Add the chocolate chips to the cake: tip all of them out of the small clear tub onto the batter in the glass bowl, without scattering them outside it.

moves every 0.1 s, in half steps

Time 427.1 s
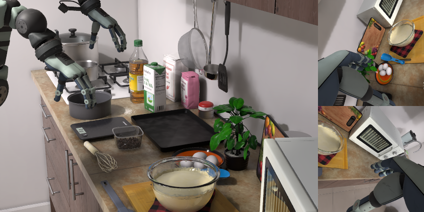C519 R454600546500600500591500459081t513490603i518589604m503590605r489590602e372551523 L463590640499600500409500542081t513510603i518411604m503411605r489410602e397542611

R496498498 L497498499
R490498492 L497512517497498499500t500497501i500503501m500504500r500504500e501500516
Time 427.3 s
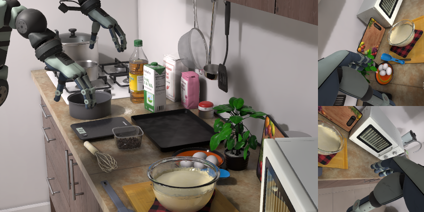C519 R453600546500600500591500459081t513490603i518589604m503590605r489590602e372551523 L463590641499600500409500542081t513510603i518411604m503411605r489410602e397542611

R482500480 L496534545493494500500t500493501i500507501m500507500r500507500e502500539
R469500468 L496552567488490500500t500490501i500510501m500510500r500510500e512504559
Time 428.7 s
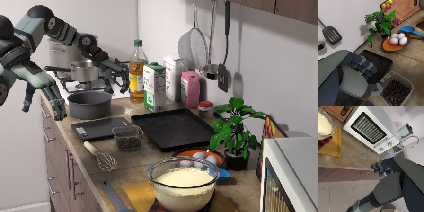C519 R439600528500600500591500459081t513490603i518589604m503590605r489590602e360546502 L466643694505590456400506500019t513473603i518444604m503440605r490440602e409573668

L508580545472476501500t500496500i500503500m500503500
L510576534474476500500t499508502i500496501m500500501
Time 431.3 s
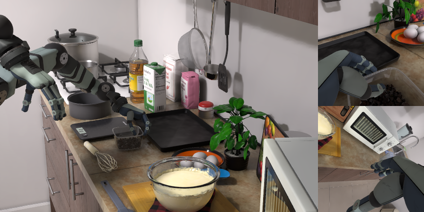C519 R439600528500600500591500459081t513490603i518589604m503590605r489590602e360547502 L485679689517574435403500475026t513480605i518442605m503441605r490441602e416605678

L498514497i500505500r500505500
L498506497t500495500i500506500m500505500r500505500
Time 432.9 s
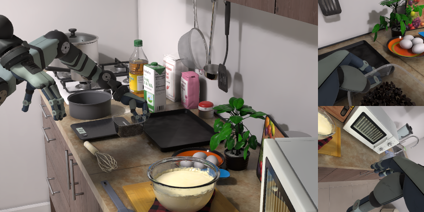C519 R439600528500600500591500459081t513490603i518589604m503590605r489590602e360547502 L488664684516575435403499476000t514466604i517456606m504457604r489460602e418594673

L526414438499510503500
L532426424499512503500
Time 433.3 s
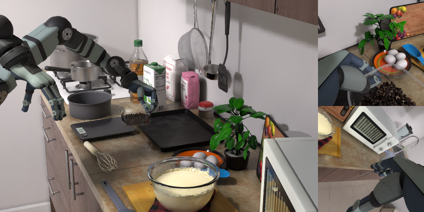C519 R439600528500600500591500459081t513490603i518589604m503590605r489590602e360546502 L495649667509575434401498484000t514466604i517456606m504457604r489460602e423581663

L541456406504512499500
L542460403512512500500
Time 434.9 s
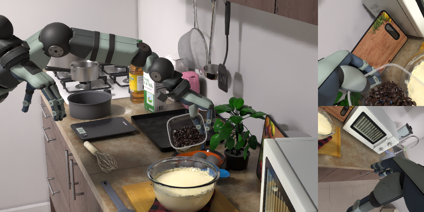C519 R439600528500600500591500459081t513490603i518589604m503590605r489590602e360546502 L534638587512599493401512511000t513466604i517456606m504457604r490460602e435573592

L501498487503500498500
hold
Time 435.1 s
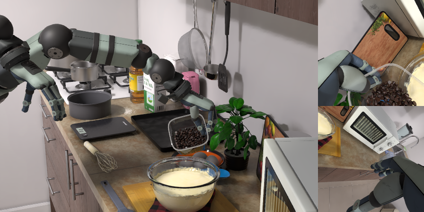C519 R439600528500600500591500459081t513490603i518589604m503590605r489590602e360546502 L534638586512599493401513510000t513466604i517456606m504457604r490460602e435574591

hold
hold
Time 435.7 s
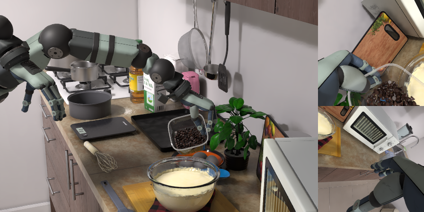C519 R439600528500600500591500459081t513490603i518589604m503590605r489590602e360546502 L534637587512599493401513511000t513466604i517456606m504457604r490460602e435574591

hold
hold
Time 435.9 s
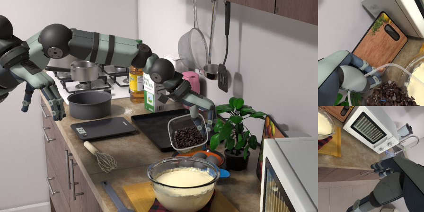C519 R439600528500600500591500459081t513490603i518589604m503590605r489590602e360546502 L534637587512599493401513511000t513466604i517456606m504457604r490460602e435574591

hold
hold
hold
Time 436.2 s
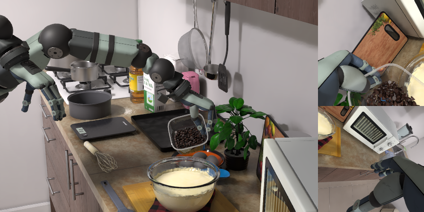C519 R439600528500600500591500459081t513490603i518589604m503590605r489590602e360546502 L534637587512599493401513511000t513466604i517456606m504457604r490460602e435574591

L497498502e503496515
Le503488529
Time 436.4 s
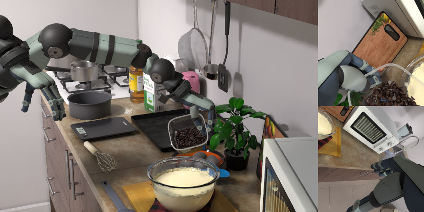C519 R439600528500600500591500459081t513490603i518589604m503590605r489590602e360546502 L534637587512599493401513511000t513466604i517456606m504457604r490460602e435573592

Le504486538
Li498520490m500502499e505488540
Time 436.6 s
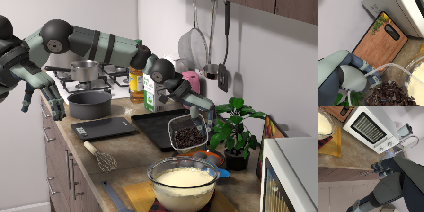C519 R439600528500600500591500459081t513490603i518589604m503590605r489590602e360546502 L534637587512599493401513511000t513466604i517456606m504457604r490460602e435571596

Le505492540
Le507496541
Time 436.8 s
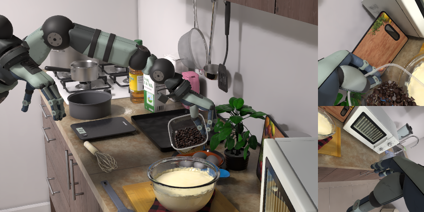C519 R439600528500600500591500459081t513490603i518589604m503590605r489590602e360546502 L534637587512599493401513511000t513466604i518456606m503457604r490460602e435569601

L497498499e509500539
Le509504539
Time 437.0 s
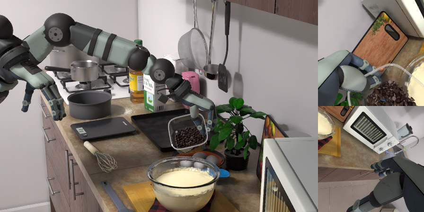C519 R439600528500600500591500459081t513490603i518589604m503590605r489590602e360546502 L534637587512599493401513511000t513466604i519456606m503457604r490460602e436569605

Le512510540
Le512512537
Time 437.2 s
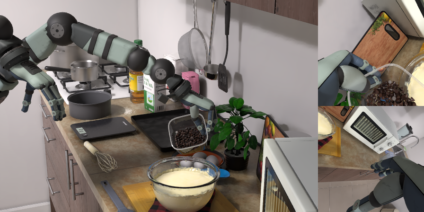C519 R439600528500600500591500459081t513490603i518589604m503590605r489590602e360546502 L534637587512599493401513511000t513466604i519456606m503457604r490460602e437569610

L496498501500498500500e514516536
Le515520533
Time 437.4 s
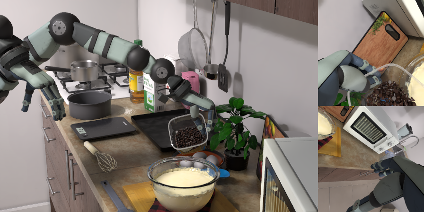C519 R439600528500600500591500459081t513490603i518589604m503590605r489590602e360546502 L534637587512599493401513511000t513466604i519456606m503457604r490460602e438570614

Li497520490r501506497e516524532
Le516524528
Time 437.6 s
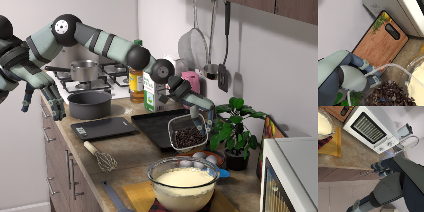C519 R439600528500600500591500459081t513490603i518589604m503590605r489590602e360546502 L534637587512599493401513510000t513466604i519456606m503457604r489460602e439572618

L496498498504500499500e515526519
L496492493513502498500e510514489
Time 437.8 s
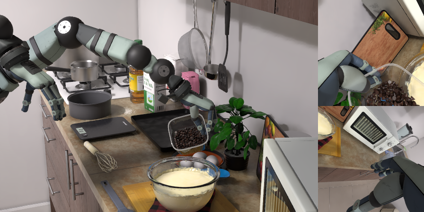C519 R439600528500600500591500459081t513490603i518589604m503590605r489590602e360546502 L534637587513599494401513510000t513466604i518456606m503457604r489460602e440575621

L496490486524502496500e503500457
L496490479533506495500
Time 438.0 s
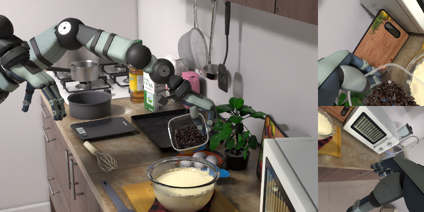C519 R439600528500600500591500459081t513490603i518589604m503590605r489590602e360546502 L534637586514599502402513512000t513466604i518455606m503457604r489461602e440574617

L497496478536508496500
L500502478536510496500
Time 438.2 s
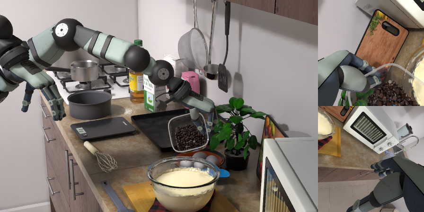C519 R438600528500600500591500459081t513490603i518589604m503590605r489590602e360546502 L534636584515598515402513517000t513466604i518455606m503457604r489461602e440574611

L500504478536510493500
L500506478536510493500
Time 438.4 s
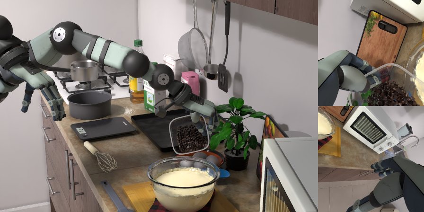C519 R439600528500600500591500459081t513490603i518589604m503590605r489590602e360546502 L535637582518594527403512523000t513466604i518455606m503457604r489461602e440575604

L501508476535508491500t500473485i498521489m500501500
L500510474534504490500
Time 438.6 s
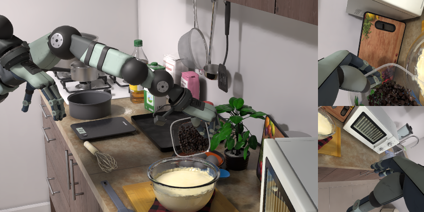C519 R439600528500600500591500459081t513490603i518589604m503590605r489590602e360546502 L535638581521591536404511527000t513466604i518455606m503457604r489461602e440577597

L498508475534500490500
L496506479531500489500
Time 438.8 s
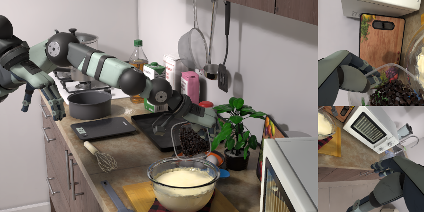C519 R439600528500600500591500459081t513490603i518589604m503590605r489590602e360546502 L536639578525583550405511529000t513466604i518456606m503457605r489461602e439581590

L494502480528500491500
L492498484525500491500
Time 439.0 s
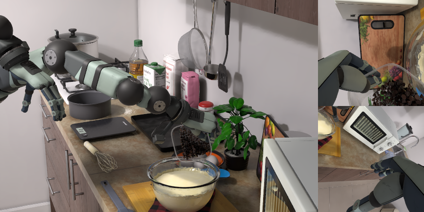C519 R439600528500600500591500459081t513490603i518589604m503590605r489590602e360546502 L536640576528576558405511531000t513466604i518456606m503457605r489461602e438584585

L492496484525500491500
L492494484525500491500
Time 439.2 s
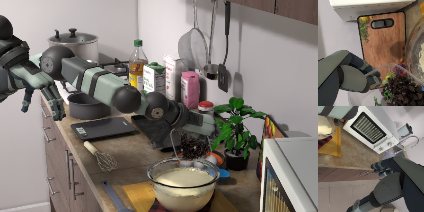C519 R439600528500600500591500459081t513490603i518589604m503590605r489590602e360546502 L535639575530572563406511531000t513466604i518456606m503457605r489461602e437587580

L490496485525500491500
L490494485525500491500
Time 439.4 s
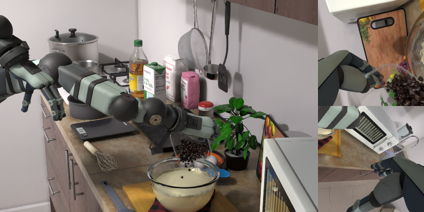C519 R438600528500600500591500459081t513490603i518589604m503590605r489590602e360546502 L535639573533562571406511533000t513466604i518456606m503457605r489461602e436590576

L490496485526500492500
L490496485524500494500
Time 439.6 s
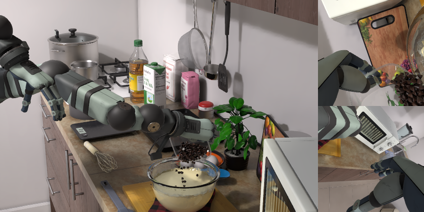C519 R438600528500600500591500459081t513490603i518589604m503590605r489590602e360546502 L534638572534554577407511534000t513466604i518456606m503457605r489461602e435595572

L490498485523500492500
L490498485525500491500
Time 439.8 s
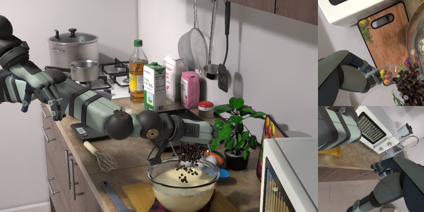C519 R438600528500600500591500459081t513490603i518589604m503590605r489590602e360546502 L534638570536546581407510535000t513466604i518456606m503457605r489461602e434600569

L490500488525500491500e500578481
L491502489523500492500e499584491
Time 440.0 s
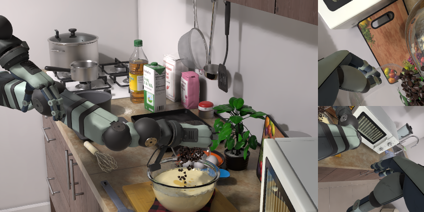C519 R438600528500600500591500459081t513490603i518589604m503590605r489590602e360546502 L534637568537537585407510536000t513466604i518456606m503457605r489461602e434607567

L491504489523500492500e497590495
L490504488523500492500e494578499
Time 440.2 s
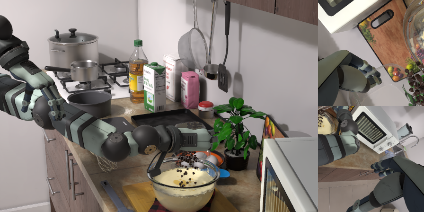C519 R438600528500600500591500459081t513490603i518589604m503590605r489590602e360546502 L533638567538529588407510537000t513466604i518456606m503457605r489461602e433616566

L488504489520500494500e497556502
L491500497511500495500
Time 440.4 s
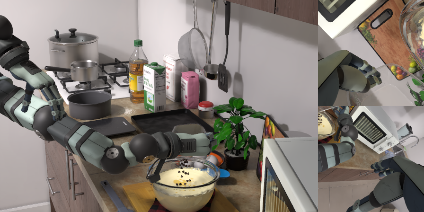C519 R439600528500600500591500459081t513490603i518589604m503590605r489590602e360546502 L533638565538521590408509537000t513466604i518456606m503457605r489461602e433622566

hold
L495496503
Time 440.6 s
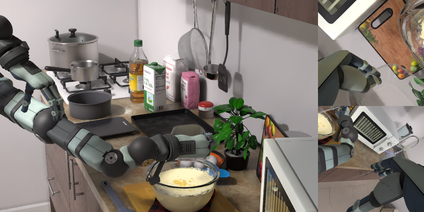C519 R438600528500600500591500459081t513490603i518589604m503590605r489590602e360546502 L533638565539519590408509537000t513466604i518456606m503457605r489461602e433623566

hold
hold
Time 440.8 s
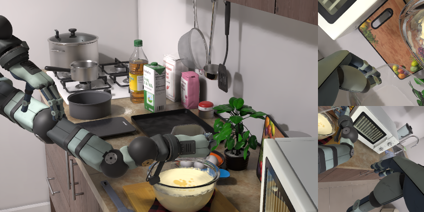C519 R438600528500600500591500459081t513490603i518589604m503590605r489590602e360546502 L533638565539519590408509537000t513466604i518456606m503457605r489461602e433623566

hold
hold
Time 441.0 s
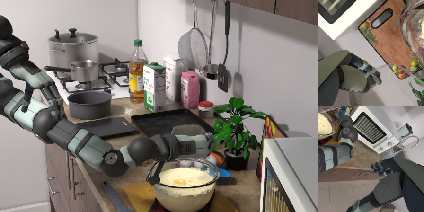C519 R438600528500600500591500459081t513490603i518589604m503590605r489590602e360546502 L533638565539519590408509537000t513466604i518456606m503457605r489461602e433623566

hold
hold
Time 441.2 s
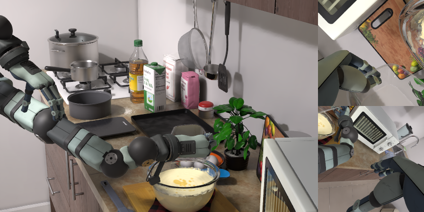C519 R438600528500600500591500459081t513490603i518589604m503590605r489590602e360546502 L533638565539519590408509537000t513466604i518456606m503457605r489461602e433623566

Le495486492
hold
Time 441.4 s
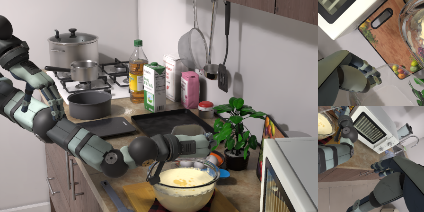C519 R438600528500600500591500459081t513490603i518589604m503590605r489590602e360546502 L533638565538519590408509537000t513466604i518456606m503457605r489461602e432622565

L494490516496500501500e493454486
L491486530486500504500e490410485
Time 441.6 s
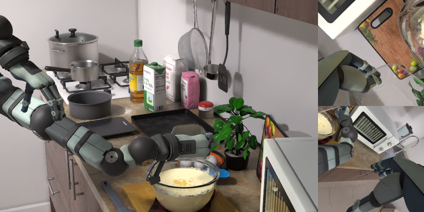C519 R438600528500600500591500459081t513490603i518589604m503590605r489590602e360546502 L533638565538519590408509537000t513466604i518456606m503457605r489461602e431618564

L485482536477500508500e487384494
L480482549471498510500e491380515
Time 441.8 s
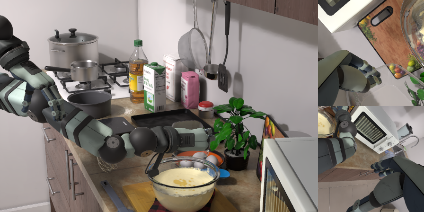C519 R439600528500600500591500459081t513490603i518589604m503590605r489590602e360546502 L532636569538529588407510537000t513466604i518456606m503457605r489461602e430604563

L475482564467498512500
L474486574466498513500
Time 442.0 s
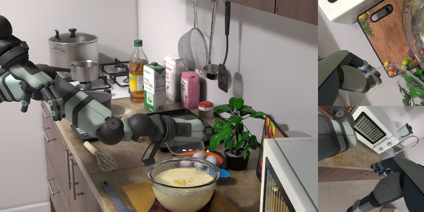C519 R438600528500600500591500459081t513490603i518589604m503590605r489590602e360546502 L529635576536540584407511535000t513466604i518456606m503457605r489461602e429590566

L472488581464496511500
L471492586464494511500
